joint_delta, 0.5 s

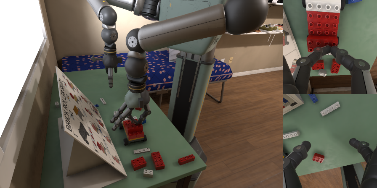R joints 112 53 -124 134 -69 -2 -58, 382 -251 135, 1 -1 -100, -71 -71 0, 75, tips 0 -47 145, 23 98 134, 0 46 146, -23 102 129. L joints 97 11 -112 89 -72 10 134, 511 39 100, -5 3 -100, -83 56 6, 0, tips 0 9 144, 23 -98 133, 0 -4 147, -23 -99 132. Torso joints 682. Base. Camera 928 355 530, -70 -51 -50, -62 79 5

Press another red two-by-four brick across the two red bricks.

R499498500493501504496501t500499500i500504496m500501500r500500500 L482494490480512491488500t500481491i500510507m500528483r500512507 T499 B500500500
